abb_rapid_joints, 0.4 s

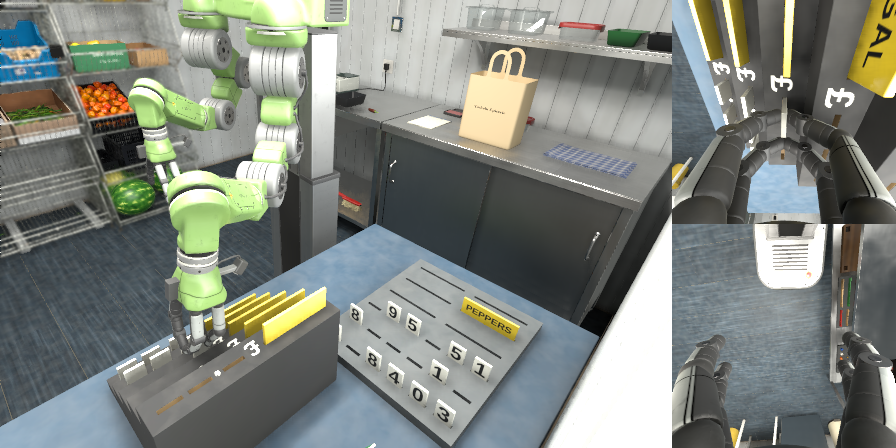R joints -33 -58 96 80 105 165 47, 314 -48 162, 0 0 -100, 0 100 0, 126, tips 18 -74 147, 18 74 147, -18 74 147, -18 -74 147. L joints 44 5 61 51 60 -139 -72, 468 530 153, 18 2 -98, -10 99 0, 0, tips 18 8 146, 18 -8 146, -18 -5 145, -18 5 145. Torso joints 763. Base. Camera 594 1031 678, -55 -65 -52, -78 63 4
T_ROB_R: MoveAbsJ [-32.5,-57.9,96.3,80.2,104.7,165.0,47.3], vmax, fine, tool0;
T_ROB_R: g_MoveTo 126.1;
T_ROB_R: Set_thumb [18.4,-73.8,146.7];
T_ROB_R: Set_index [18.4,73.6,146.7];
T_ROB_R: Set_middle [-18.4,73.6,146.7];
T_ROB_R: Set_ring [-18.4,-73.6,146.7];
T_ROB_L: MoveAbsJ [43.6,5.4,60.5,51.0,59.6,-139.0,-72.1], vmax, fine, tool0;
T_ROB_L: g_MoveTo 0.1;
T_ROB_L: Set_thumb [18.2,7.8,146.3];
T_ROB_L: Set_index [18.4,-8.3,146.5];
T_ROB_L: Set_middle [-18.4,-5.1,145.5];
T_ROB_L: Set_ring [-18.4,5.3,145.3];
Set_torso [762.6];
Set_base [0.0,0.0,0.0];

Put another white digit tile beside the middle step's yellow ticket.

T_ROB_L: MoveAbsJ [43.5,5.4,60.5,51.0,59.5,-138.9,-72.1], vmax, fine, tool0;
T_ROB_L: g_MoveTo 6.5;
T_ROB_L: Set_thumb [18.2,10.7,146.6];
T_ROB_L: Set_index [18.4,-12.2,146.9];
T_ROB_L: Set_middle [-18.4,-8.9,146.0];
T_ROB_L: Set_ring [-18.4,9.1,145.8];
Set_base [0.2,0.0,0.0];
